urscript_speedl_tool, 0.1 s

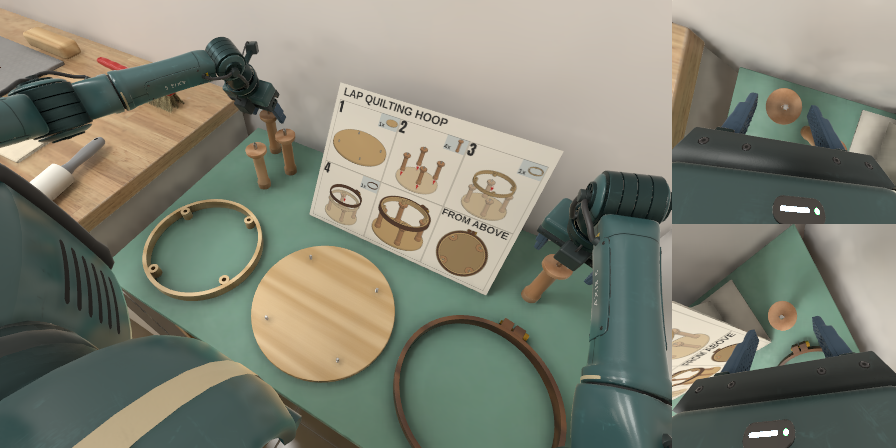R 365 494 300, 25 94 22, 65 0 -76, 76. L -177 535 756, 20 89 42, 90 1 -44, 70. Base. Camera 658, -1 80 61, 100 1 0

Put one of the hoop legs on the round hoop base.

speedl(in_tool([0.000, 0.000, 0.000, 0.00, 0.00, 0.00]), a=5) # right
rq_move(79) # right
speedl(in_tool([0.002, -0.001, 0.029, 0.00, 0.00, 0.00]), a=5) # left
rq_move(93) # left
set_base([0.000, 0.000, 0.00])
